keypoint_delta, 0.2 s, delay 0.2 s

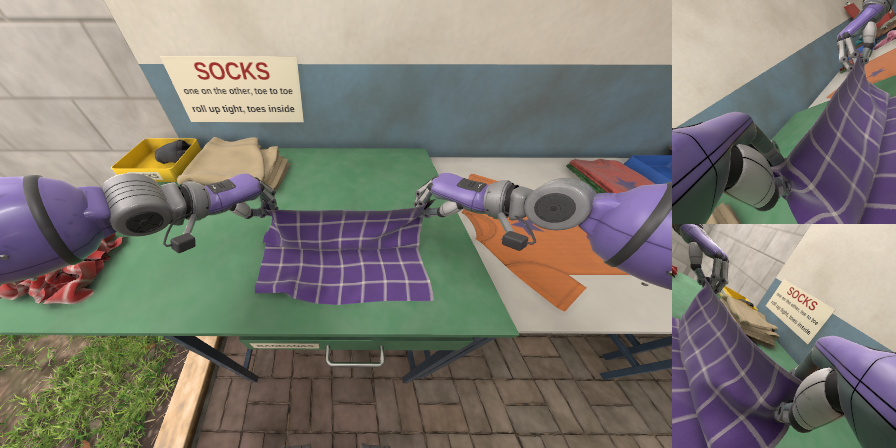R 189 355 355, -30 91 30, -64 -42 64, 0, tips 14 45 123, 22 51 126, 4 51 125, -13 47 122. L -149 354 351, 30 91 30, -64 42 -64, 0, tips 13 -50 120, 21 -55 125, 4 -55 124, -13 -50 121. Base. Head 0 48. Camera 1286, 0 74 67, 100 0 0

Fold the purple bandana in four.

R502496517499499502499499502t505526486i497482492m501492496r500501500 L500497517499499502499499502t506474485i499521490m501510495 B500500500 E500499
